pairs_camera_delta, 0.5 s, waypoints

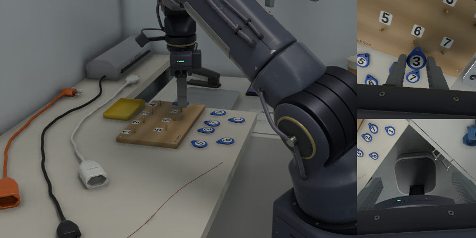R 244 -258 1133, 3 92 38, 88 -20 42, 110. L 9 -46 1223, 3 93 38, 1 -38 93, 31. Camera 487, -2 -92 -38

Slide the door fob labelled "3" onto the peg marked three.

R: position x=+0 y=+0 z=+0 | L: position x=-47 y=+1 z=+32 rotation rx=+0.5 ry=+14.0 rz=+5.9 grip=-1
